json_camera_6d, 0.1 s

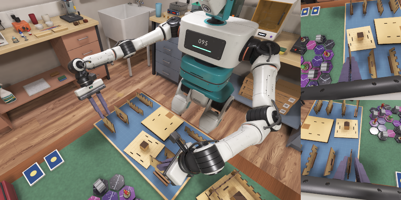R -226 71 787, 39 86 34, -70 51 -50, 25. L 43 255 607, -40 42 82, 61 -55 58, 4. Base. Camera 730, -2 -71 -70
{"right": {"position": [-0.226, 0.071, 0.787], "rotation": [0.602, 0.043, -0.797, -0.698, 0.512, -0.500], "gripper": 0.025}, "left": {"position": [0.043, 0.255, 0.607], "rotation": [-0.688, -0.725, 0.035, 0.606, -0.548, 0.576], "gripper": 0.004}, "base": [0.000, 0.000, 0.000]}

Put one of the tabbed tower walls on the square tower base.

{"right": {"position": [-0.226, 0.071, 0.787], "rotation": [0.604, 0.042, -0.796, -0.698, 0.511, -0.502], "gripper": 0.025}, "left": {"position": [0.044, 0.223, 0.600], "rotation": [-0.762, -0.647, -0.034, 0.478, -0.597, 0.644], "gripper": 0.000}, "base": [0.000, 0.000, 0.000]}
